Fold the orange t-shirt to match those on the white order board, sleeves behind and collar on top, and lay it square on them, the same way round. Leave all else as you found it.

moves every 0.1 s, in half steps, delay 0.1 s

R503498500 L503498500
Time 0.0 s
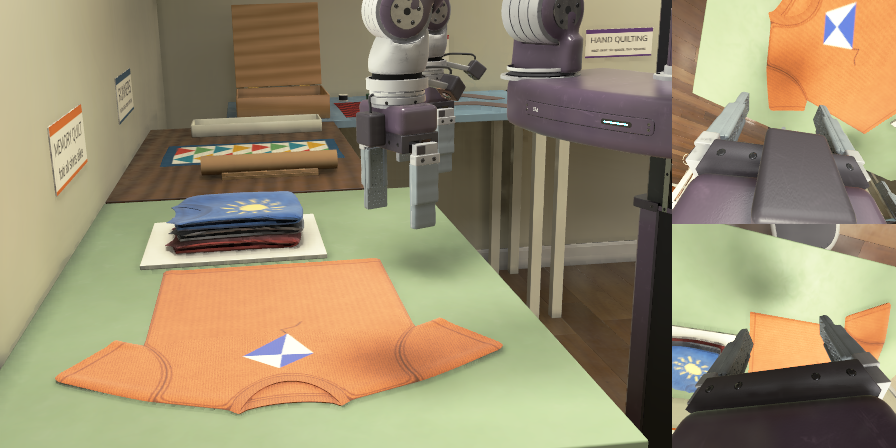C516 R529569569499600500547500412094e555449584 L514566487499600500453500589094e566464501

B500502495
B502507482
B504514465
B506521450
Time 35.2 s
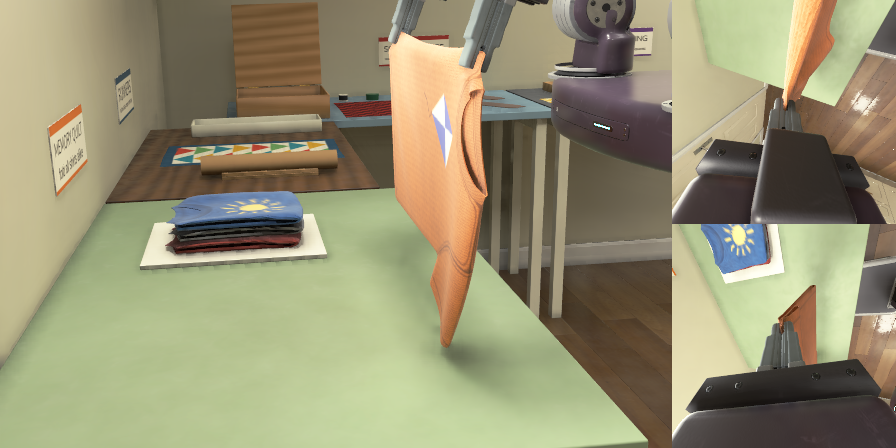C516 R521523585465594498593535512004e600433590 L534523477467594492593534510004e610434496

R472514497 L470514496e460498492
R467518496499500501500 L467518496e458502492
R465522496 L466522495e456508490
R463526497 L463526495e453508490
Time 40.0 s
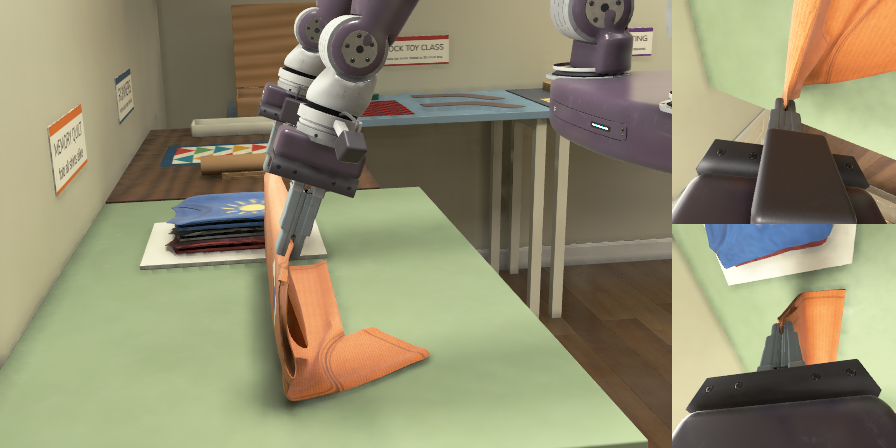C516 R470572579465594497593535512004e537466584 L483572470465594493593535510004e548466483

R527516504500500503500 L525516503499500504500
R527518504501502504500 L525518503
R527522504500502506500 L528520503499500504500
R527522504 L528524503499500504500
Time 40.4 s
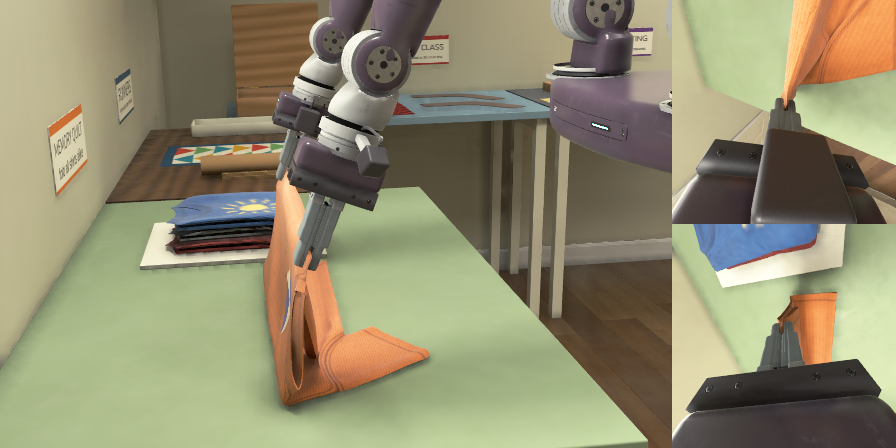C516 R475575579463593498592537511004e537466584 L487576471463593492592537510004e549466483

R528524505499500504500 L528524503499500504500
R527524504500500506500 L528524503499500504500
R527526504500500506500 L528524503499500504500
R527526504500500506500 L527524501497500506500
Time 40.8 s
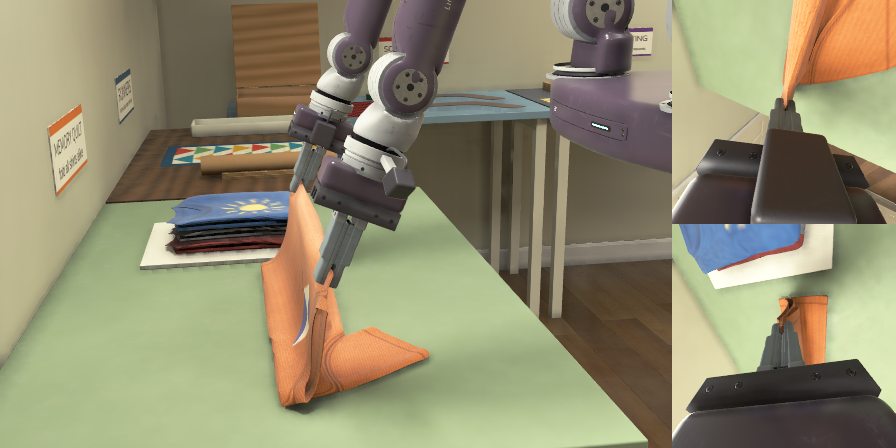C516 R479580580460592497591540511004e538467584 L492580472461592492591540510004e549467483

R528526505500500506500 L527526501497500506500
R528526505500500506500 L527526501499500507500
R527526504500500506500 L528526503
R527526504500500506500 L527524504499500504500
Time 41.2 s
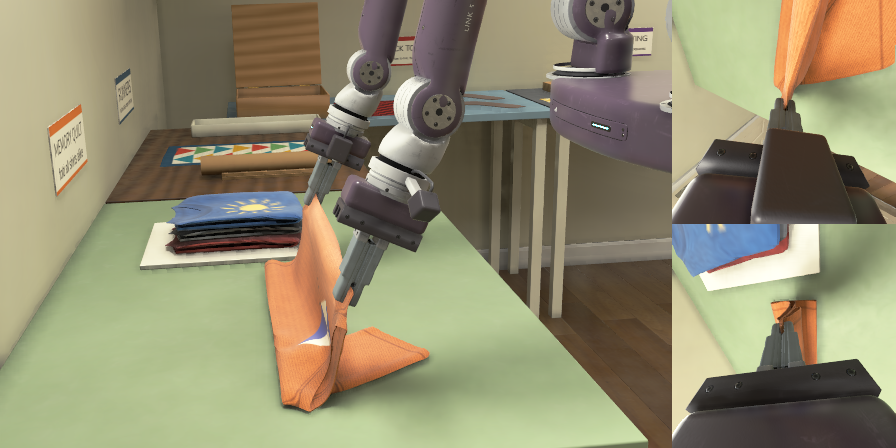C516 R485586580457590496590543511004e537470585 L497586472458590491590543509004e549470482

R527524504500500506500 L527524504499500504500
R527524504500500506500 L528524503497500506500
R525522503 L524520501
R521516501500500503500 L521518501499498504500
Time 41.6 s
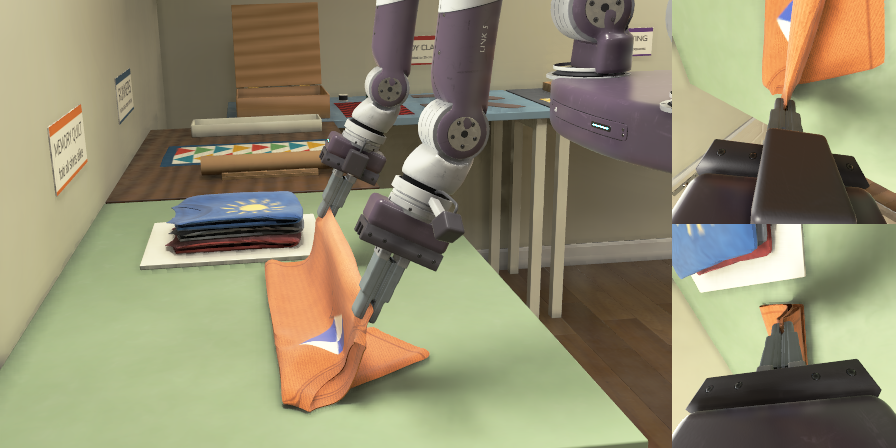C516 R490593581454589496588546511004e536474585 L503592473455588490588546509004e548474482

R518514501500500503500 L518516501
R521518504500500506500 L523520503499500504500
R525524505500500506500 L524522504499500504500
R528526505500500506500 L527524504499500504500
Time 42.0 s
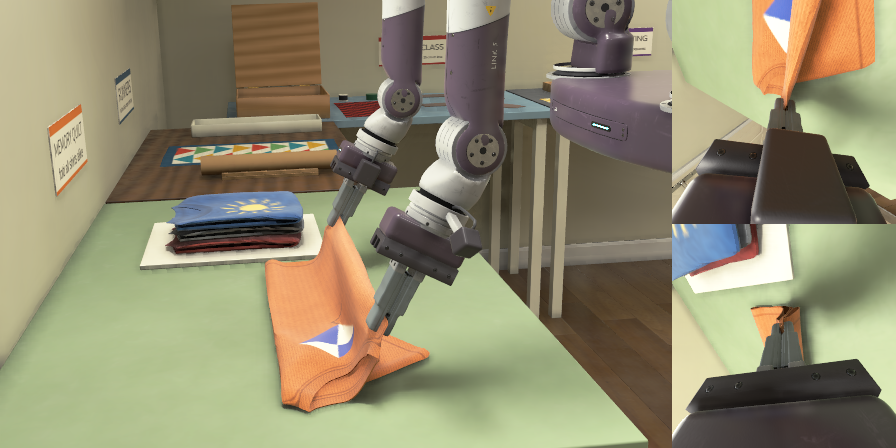C516 R494597582452587496587549511004e535477585 L507597473453587489587548509004e547477482

R527524504500500506500 L527524501499500507500
R527522504500500506500 L527524501
R528522505500500506500 L528524503497500506500
R527522504500502506500 L528522503497500506500
